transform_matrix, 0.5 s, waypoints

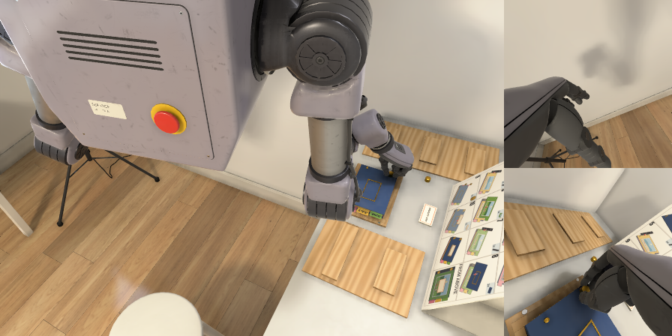R 424 -405 782, 1 1 -100, 30 -95 -1, 8, tips 14 36 124, 21 59 126, 5 58 125, -12 42 56, -28 40 51. L 487 386 893, 0 0 -100, -100 0 0, 96, tips 15 12 123, 26 -105 124, 5 -106 125, -16 -106 122, -40 -102 103. Base. Camera -405 -270 1619, 65 23 -73, 29 -96 -5
right matrix: 0.953 0.304 0.009 0.424 0.304 -0.953 0.014 -0.405 0.013 -0.010 -1.000 0.782; gripper: 0.008; thumb: 0.014 0.036 0.124; index: 0.021 0.059 0.126; middle: 0.005 0.058 0.125; ring: -0.012 0.042 0.056; little: -0.028 0.040 0.051
left matrix: 0.001 -1.000 0.002 0.487 -1.000 -0.001 0.000 0.386 0.000 -0.002 -1.000 0.893; gripper: 0.096; thumb: 0.015 0.012 0.123; index: 0.026 -0.105 0.124; middle: 0.005 -0.106 0.125; ring: -0.016 -0.106 0.122; little: -0.040 -0.102 0.103
base: 0.000 0.000 0.000

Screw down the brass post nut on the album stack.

right matrix: 0.735 -0.678 0.001 0.425 -0.678 -0.735 0.004 -0.408 -0.002 -0.004 -1.000 0.782; gripper: 0.000; thumb: 0.018 0.053 0.118; index: 0.021 0.050 0.122; middle: 0.005 0.051 0.122; ring: -0.012 0.043 0.056; little: -0.028 0.041 0.051
left matrix: 0.001 -1.000 0.002 0.487 -1.000 -0.001 -0.002 0.386 0.002 -0.002 -1.000 0.893
